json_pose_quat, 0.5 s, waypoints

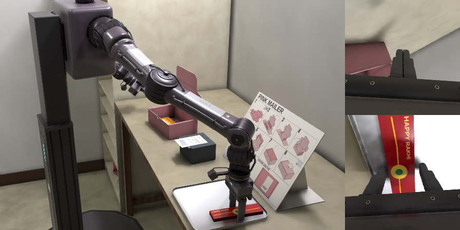R 303 -703 17, 0 0 -100, 22 98 0, 58. L 438 235 93, 68 -43 -59, 72 54 44, 0. Base. Camera -399 -1618 827, 42 82 -38, 89 -46 0
{"right": {"position": [0.303, -0.703, 0.017], "rotation": [0.001, 0.112, 0.994, 0.001], "gripper": 0.058}, "left": {"position": [0.438, 0.235, 0.093], "rotation": [0.454, 0.480, 0.751, 0.001], "gripper": 0.000}, "base": [0.000, 0.000, 0.000]}

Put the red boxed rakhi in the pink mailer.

{"right": {"position": [0.303, -0.704, 0.017], "rotation": [0.002, 0.111, 0.994, 0.000], "gripper": 0.018}, "left": {"position": [0.439, 0.236, 0.093], "gripper": 0.005}}
